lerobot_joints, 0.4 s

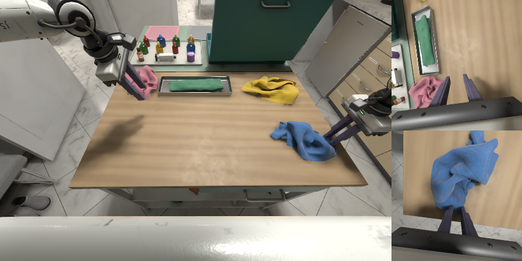R joints 86 76 -100 83 -89 76 -83, 435 -520 834, 0 0 -100, 100 1 0, 22. L joints 108 44 -110 94 -82 64 -44, 560 198 959, 26 -18 -95, -97 0 -26, 40. Torso joints 352. Base. Head 0 55. Camera 141 1 1310, 57 0 -82, 0 -100 0
{"right_j1.pos": 86.0, "right_j2.pos": 76.0, "right_j3.pos": -100.4, "right_j4.pos": 83.2, "right_j5.pos": -89.3, "right_j6.pos": 75.5, "right_j7.pos": -83.1, "right_grip.pos": 17, "left_j1.pos": 107.9, "left_j2.pos": 44.5, "left_j3.pos": -110.0, "left_j4.pos": 93.9, "left_j5.pos": -81.8, "left_j6.pos": 64.4, "left_j7.pos": -43.5, "left_grip.pos": 31, "t1.pos": 351.5, "forward.pos": 0.0, "left.pos": 0.0, "turn_left.pos": 0.0, "pan.pos": -0.1, "tilt.pos": 55.1}

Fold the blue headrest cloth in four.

{"right_j1.pos": 85.7, "right_j2.pos": 75.7, "right_j3.pos": -100.5, "right_j4.pos": 82.8, "right_j5.pos": -89.2, "right_j6.pos": 75.1, "right_j7.pos": -83.2, "right_grip.pos": 15, "left_j1.pos": 107.9, "left_j2.pos": 44.3, "left_j3.pos": -110.0, "left_j4.pos": 93.8, "left_j5.pos": -81.8, "left_j6.pos": 64.5, "left_j7.pos": -43.5, "left_grip.pos": 31, "t1.pos": 351.3, "forward.pos": -0.1, "left.pos": 0.0, "turn_left.pos": 0.0, "pan.pos": -0.1, "tilt.pos": 55.1}
